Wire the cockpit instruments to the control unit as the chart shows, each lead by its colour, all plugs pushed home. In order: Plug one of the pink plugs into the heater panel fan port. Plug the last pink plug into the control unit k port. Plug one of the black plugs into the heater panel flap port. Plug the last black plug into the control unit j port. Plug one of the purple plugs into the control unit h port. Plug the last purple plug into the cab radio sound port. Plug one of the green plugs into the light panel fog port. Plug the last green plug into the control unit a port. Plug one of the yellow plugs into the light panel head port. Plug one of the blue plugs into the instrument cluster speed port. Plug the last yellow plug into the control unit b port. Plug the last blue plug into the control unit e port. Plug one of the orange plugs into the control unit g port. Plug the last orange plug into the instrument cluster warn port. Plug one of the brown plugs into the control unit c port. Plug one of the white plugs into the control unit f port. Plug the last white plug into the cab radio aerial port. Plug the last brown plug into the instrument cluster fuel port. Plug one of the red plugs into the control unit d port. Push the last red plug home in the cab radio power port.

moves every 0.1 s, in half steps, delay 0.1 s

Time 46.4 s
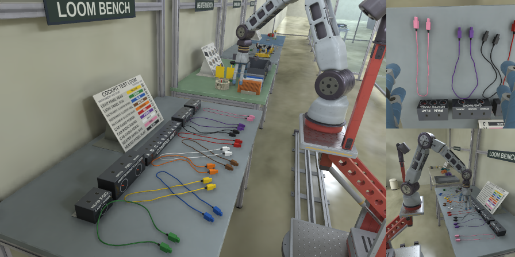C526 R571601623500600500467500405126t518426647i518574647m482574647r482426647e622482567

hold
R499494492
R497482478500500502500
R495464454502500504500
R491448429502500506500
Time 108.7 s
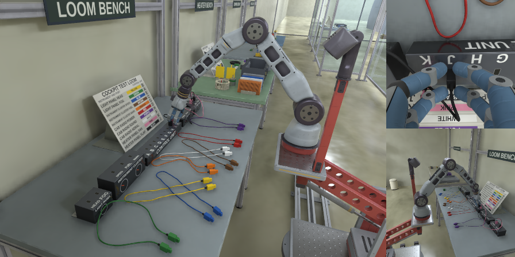C526 R480650582470595511467500406009t518487646i518512646m482513646r482488646e568529556

hold
hold
R508486497m500499500
R518468493498500498500
R539444491497500490500
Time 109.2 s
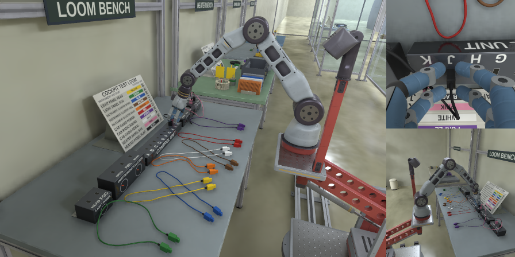C526 R481648581470595511467500406012t518486646i518514647m482514647r482486647e569528556

R557432492493498478500t500498500i500502500m500502500r500498500
R576430495492498469500t500494500i500505500m500505500r500495500
R586444502488498465500t500491500i500508500m500509500r500492500
R592462508489498461500t500490500i500510500m500511500r500490500
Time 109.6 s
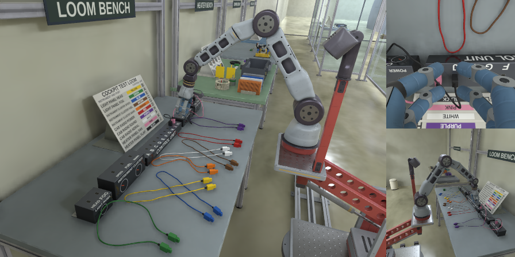C526 R494635580485599506468501405018t518482646i518517647m482517647r482483647e578521554

R591478514489498459500t500490500i500511500m500511500r500489500
R589492518489498459500
R589500522489498461500
R586508526489498461500
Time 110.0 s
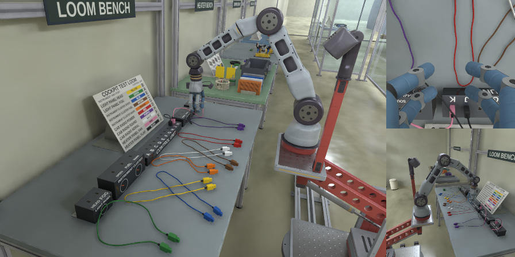C526 R514631582512599498470502405041t518471646i518528647m482528647r482472647e582519556

R584512526489498459500
R582518526489498459500
R582522528489496459500
R582524530489496461500
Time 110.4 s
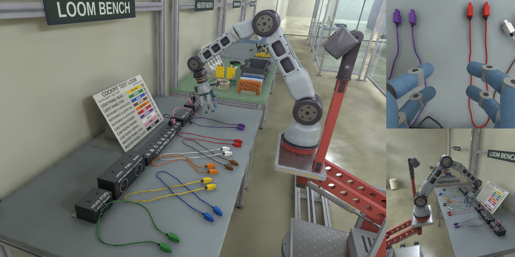C526 R532633587538592490472502404042t518471646i518529647m482529647r482471647e580522561

R582528530489498461500
R586530530489498461500
R588534532489498461500
R590538532489498461500
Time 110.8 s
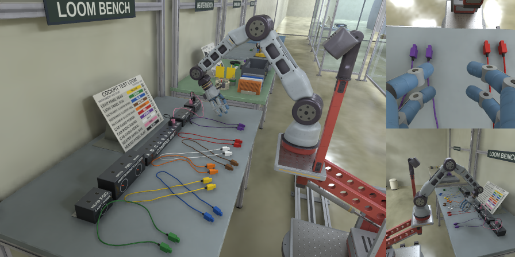C526 R550638593561577484474501404042t518471646i518529647m482529647r482471647e576527569

R586542534490498463500
R572544531492498471500
R556540528495498480500
R537530519
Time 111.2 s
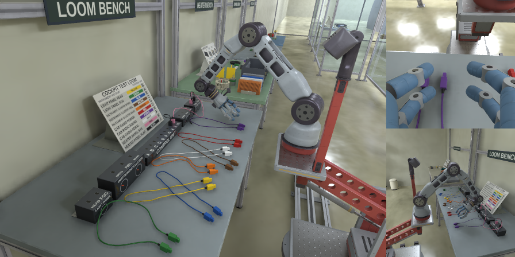C526 R567647600577560480475500403042t518471646i518529647m482529647r482471647e571536578

R521520511
R508510505
R502506502
hold
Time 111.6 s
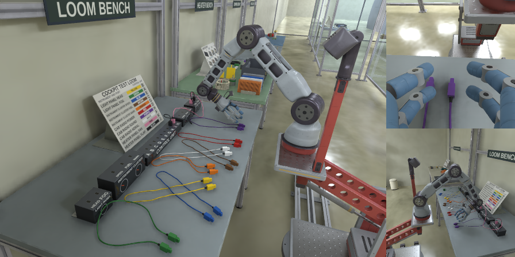C526 R571650602579558480475500403042t518471646i518529647m482529647r482471647e570539582

hold
R496514502500504500500t500501500i500498500m500498500r500502500
R494532504498508498500t500505500i500495500m500494500r500506500
R496550504498512498500t500508500i500491500m500491500r500509500
R498558502500512500500t500510500i500489500m500489500r500511500
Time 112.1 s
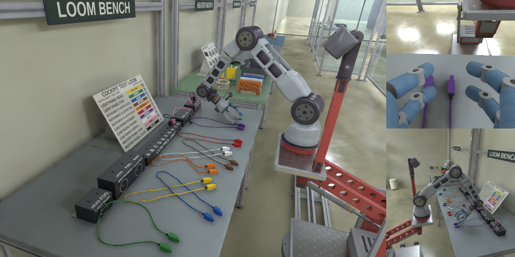C526 R571653602579557478473500404039t518472646i518527647m482527647r482473647e568542584

R502548500t500505500i500495500m500494500r500506500
R504532500t500505500i500495500m500494500r500506500
R506514498t500504500i500495500m500494500r500506500
R506506498t500504500i500495500r500506500
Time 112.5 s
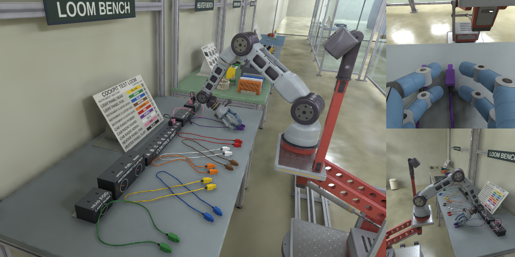C526 R571663602578557473468500405021t518481646i518519647m482518647r482482647e565548588

Rt500505500i500495500m500494500r500506500
R500500500500502500500t500505500i500495500m500494500r500506500
R500500500t500505500i500495500m500494500r500506500
Rt500505500i500494499m500494499r500506499
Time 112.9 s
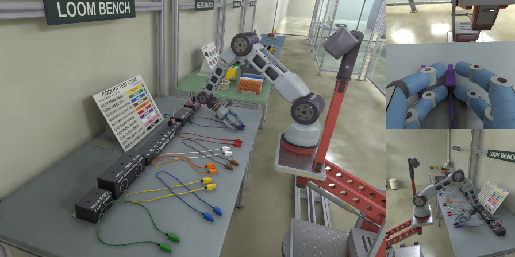C526 R571663602577557473467500406009t518488646i518513647m482511647r482489647e565548588

Rt500505500i500494500m500499499r500501499
Rt500505500i500495500m500499499r500501499
Rt500505500i500495500
Rt500505500i500494500
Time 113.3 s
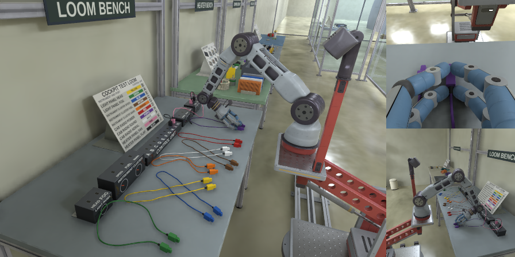C526 R572663602577557473467500406000t518493647i518507647m482510647r482490647e565548589

Rt500506499i500493499
R500498500t500504498i500493497m500494498r500506498
R498490500t500504497i500493495m500493497r500507497
R496480500t500506497i500491495m500492497r500509497
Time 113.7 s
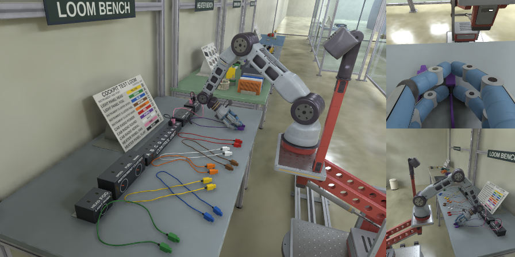C526 R572663602577557473467500406000t518495648i518507649m482510647r482490647e565548589

R494470502t500510496i500486494m500486495r500514495
R494464502t500514493i500480490m500481491r500519491
R496468502m500481491r500519491
R498480502i500480490m500481491
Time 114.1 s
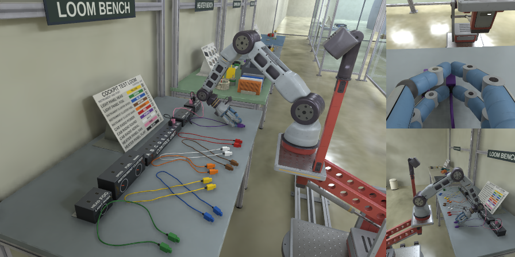C526 R571658602577557473467500406000t518495647i518506648m482509647r482491647e567545587

R498490502
hold
hold
hold
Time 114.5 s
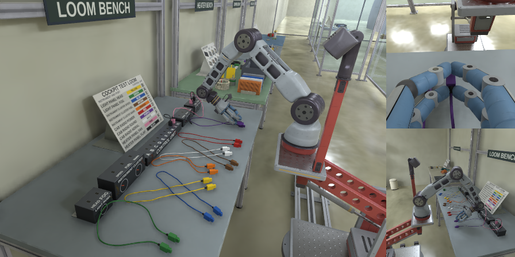C526 R570655602577557473467500406000t518496647i518506648m482509647r482491647e568543586

R492484497502500504500
R482466493503500510500
R461446481507500518500
R442436472508500527500
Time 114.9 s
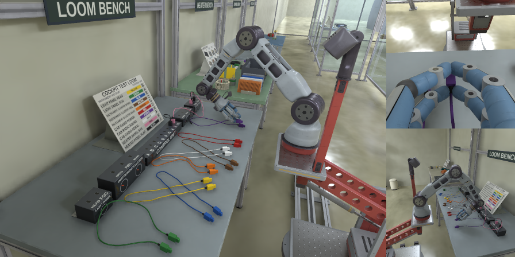C526 R568651602574561474467500406000t518496647i518506648m482509647r482491647e569540584

R422436465510500533500
R412448460512500535500
R409462458512500537500
R409468458512500537500
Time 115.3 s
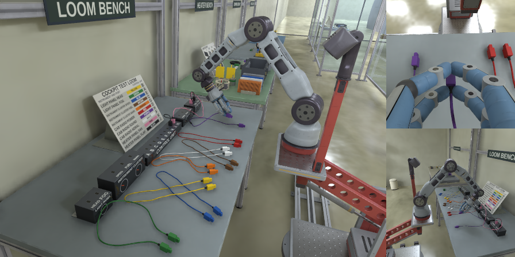C526 R551639594558579480467500406000t518496647i518506648m482509647r482492647e576529573

R411476458514500537500
R411480458513500539500
R413482458511500539500
R412486462511500539500
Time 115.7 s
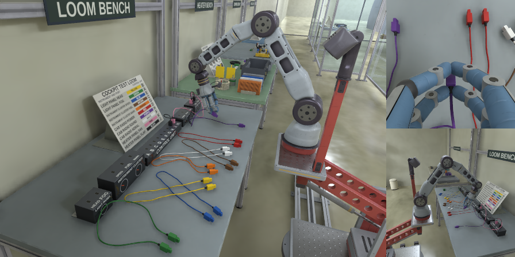C526 R531635586535593488468500405000t518496647i518506648m482509647r482491647e579523563

R412488462511500539500
R410488464513500539500
R406492464513502539500
R402494465513500539500
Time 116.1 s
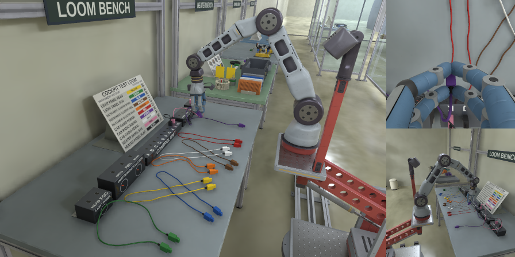C526 R512632578509600497468500405000t518496647i518506648m482509647r482491647e582519556

R398500471511500539500
R395506479511500539500
R397516487512500535500
R404524494510500531500
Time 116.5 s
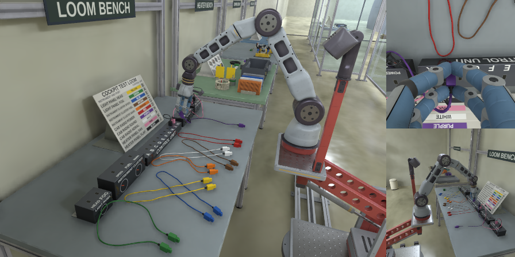C526 R490632573483598506467500405000t518496647i518506648m482509647r482491647e579520551

R424532501507500520500
R443534506505500512500
R463530508
R480520507
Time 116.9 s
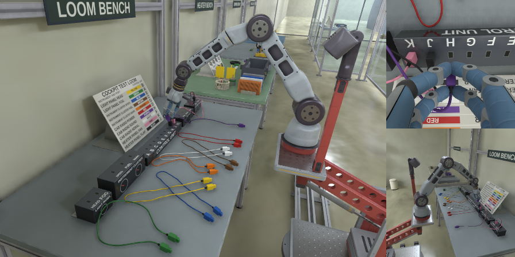C526 R474638573471595510467500406000t518496647i518506648m482509647r482491647e571526551

R492508505500500502500
hold
hold
hold
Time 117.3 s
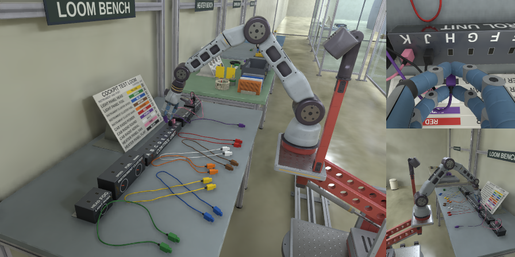C526 R473640574470595510467500406000t518496647i518506648m482509647r482491647e569528552

R506520498503500508500
R512538495505500516500
R515540493505500514500
R510528497
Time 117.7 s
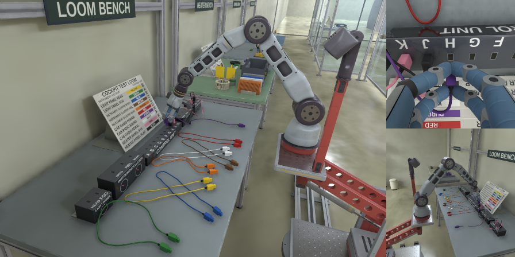C526 R474645573464592512467500406000t518496647i518506648m482509647r482492647e569528551

R504520498
R500514502
R496510504
R492508505
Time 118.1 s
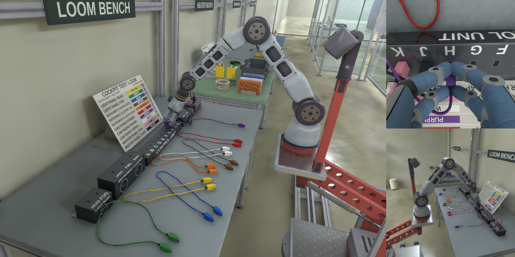C526 R475648573462592513467500405000t518496647i518506648m482509647r482492647e568528551

R490506503
R490506503
R494508502
R500510500
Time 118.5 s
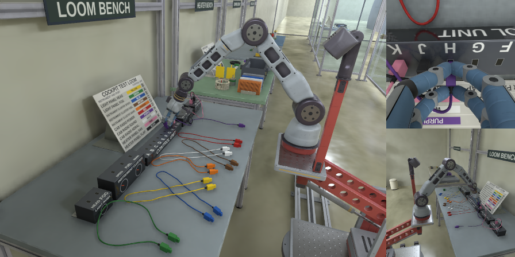C526 R473650574463592513467500405000t518496647i518506648m482509647r482492647e567530551

R510506497
R518502495
R522502493
R522504493
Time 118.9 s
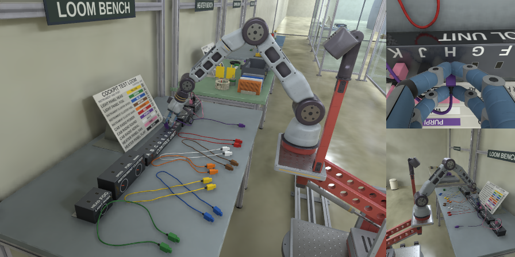C526 R474650573462592513468500405000t518496647i518506648m482509647r482492647e567529551

R516506495
hold
hold
hold
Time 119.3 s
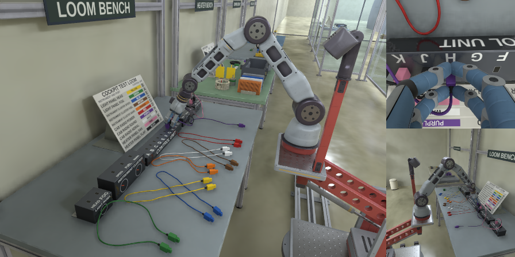C526 R477650573462591513467500405000t518496647i518506648m482509647r482492647e569528551

R502510500
R502516500
R504522498
R504526498
R504526500
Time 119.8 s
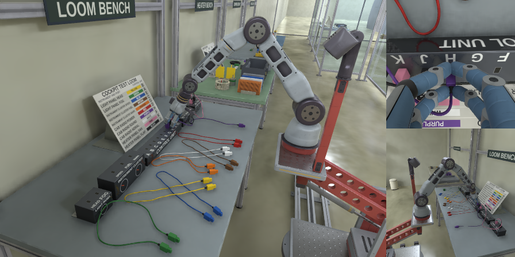C526 R477651573461591514467500405000t518496647i518506648m482509647r482492647e568528551

R504524500
hold
hold
R502510500
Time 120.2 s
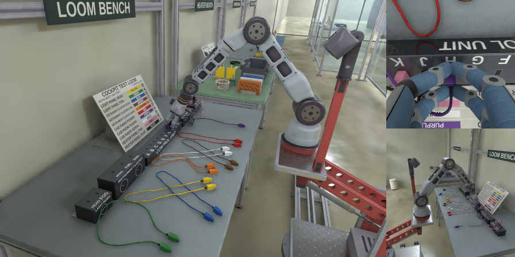C526 R477652573461591514467500405000t518496647i518506648m482509647r482492647e568528551

R500498500
R500494500t500508496i500486493m500487494r500513494
R500494500498500498500t500498499i500498497m500497498r500502498
R500494500t500491500i500507499m500504500r500495500
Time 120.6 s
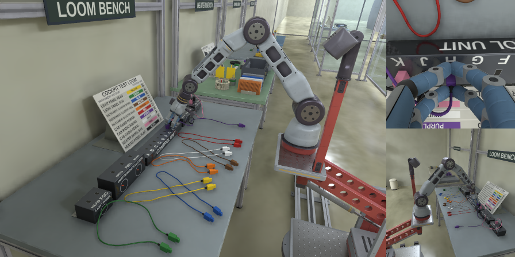C526 R477651573462592513467500405000t518495647i518506648m482509647r482492647e568528551

R500494500t500492500i500508500m500505500r500494500
R500496500t500494500m500505500r500494500
Rm500503500r500494500
Rm500501500r500494500
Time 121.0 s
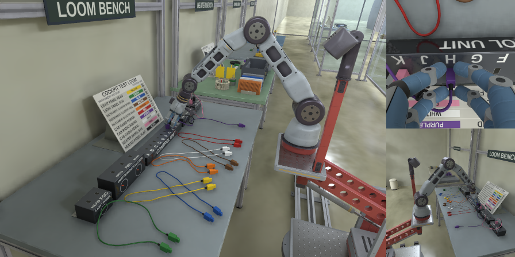C526 R477650572463592513468500405010t518487647i518513647m482513647r482489646e568528551

Ri500501500r500494501
R502498500
R508486499r500495501
R518470495498500498500r500495501
R538448495497500492500
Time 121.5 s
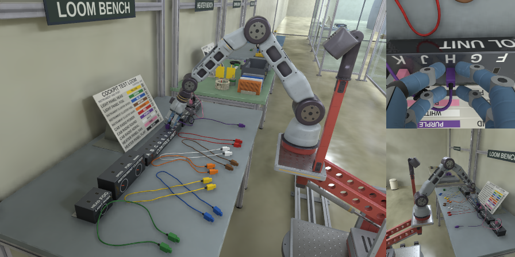C526 R477649572463592513467500405012t518486647i518514647m482515647r482486646e569527551

R558432496493500482500t500498500i500502500m500502500r500497501
R576430503492500473500t500494500i500505500m500505500r500497500
R585442512488500467500t500491500i500508500m500508500r500495500
R591460520488500463500t500490500i500511500m500510500r500492500
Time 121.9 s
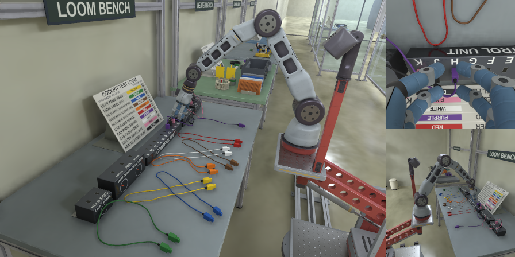C526 R489637572473596509467500405016t518484647i518516647m482516647r482481647e580520550

R592474528487500461500t500491500i500511500m500510500r500491500
R590488536487500461500t500494500
R588498540487500461500
R584506540487500461500
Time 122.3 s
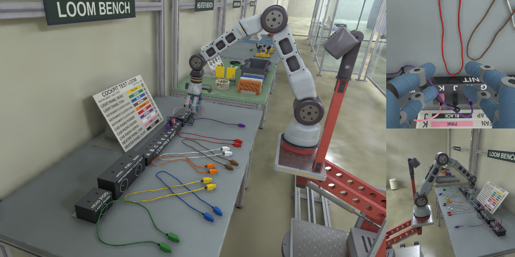C526 R508631577498600500467500406039t518472647i518528647m482527647r482473647e586517553

R583510542489500461500
R581514544489500461500
R579518543487500461500
R579520545487500461500
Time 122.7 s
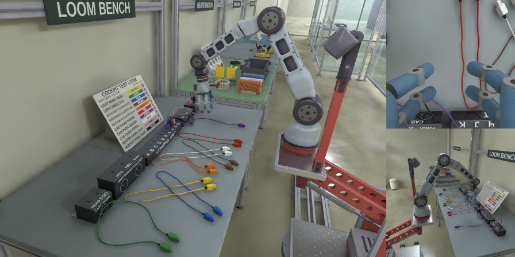C526 R526632585524597492467500406042t518471647i518529647m482529647r482471647e584519560

R579522545489500461500
R579522547489500461500
R581526548489500461500
R583528550488500463500
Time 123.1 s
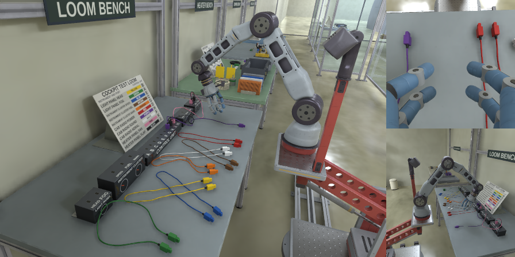C526 R544636594549586483467500406042t518471647i518529647m482529647r482471647e579525569

R585532552488500463500
R585536554488498465500
R579540551488498467500
R565540544492500473500
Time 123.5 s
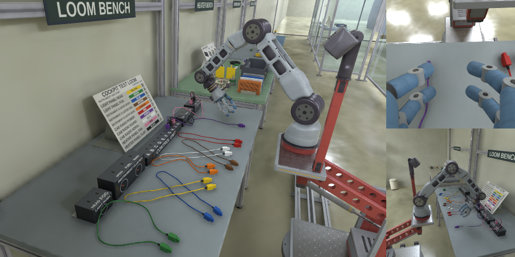C526 R562642604568569476467500406042t518471647i518529647m482529647r482471647e575533580

R550536537495500482500
R534526526
R519518517
R507510509
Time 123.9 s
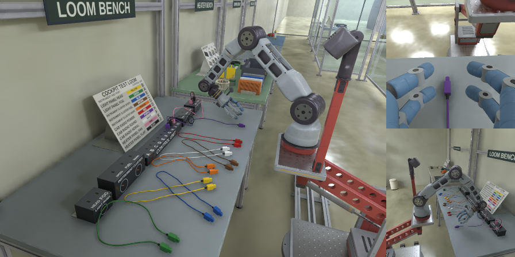C526 R573649612577557473467500406042t518471647i518529647m482529647r482471647e573541590

R502504502
hold
hold
R498516500t500502500i500497500m500498500r500502500
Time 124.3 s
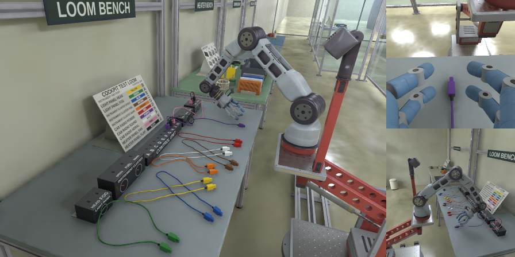C526 R574650613577558473467500406042t518471647i518529647m482529647r482471647e573542590

R496532500t500505500i500494500m500494500r500506500
R498552500t500508500i500491500m500491500r500509500
R500556500t500510500i500489500r500511500
R502548498t500505500i500494500m500494500r500505500
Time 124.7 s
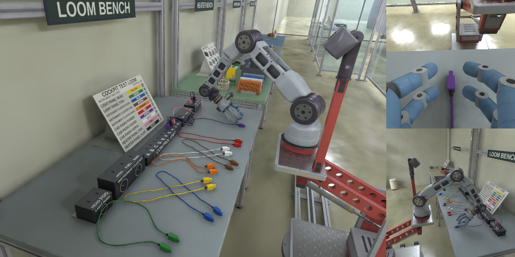C526 R574658613577558473467500406029t518478647i518523647m482522647r482478647e570545592

R504530498500500500500t500505500i500494500m500494500r500506500
R506516498t500505500i500494500m500494500r500506500
R506506498t500505500i500494500m500494500
Rt500505500i500494500m500494500r500506500
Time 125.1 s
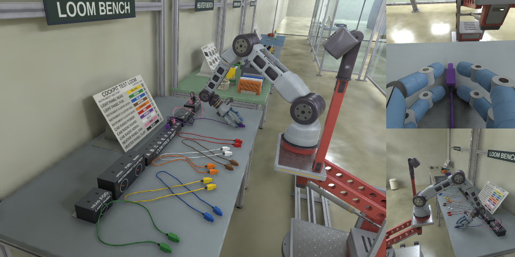C526 R575664612577557473467500406013t518485647i518515647m482515647r482485647e568550594

Rt500505500i500494500m500494500r500506500
Rt500505500i500494500m500494500r500506500
Rt500505500i500494499m500494499r500506499
Rt500505500i500495499m500498499r500501499
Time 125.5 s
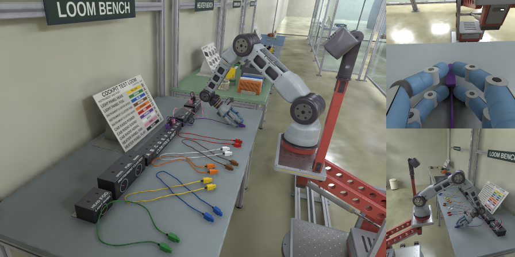C526 R575663612577558473467500406001t518491647i518508647m482510648r482490647e568550594

Rt500502499i500496498m500494498r500506498
Rt500506497i500490496m500488495r500512495
Rt500509495i500484492m500482492r500518492
Rt500511495i500482492m500480491r500520491
R500498500t500511495i500483492
R500490500
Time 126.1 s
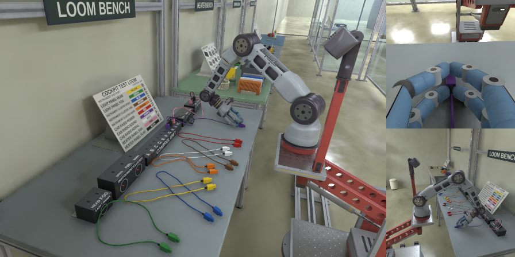C526 R575664612577558473467500406000t518494646i518504646m482509647r482492647e568550594

R498480500
R494470502
R494464504
R494470502
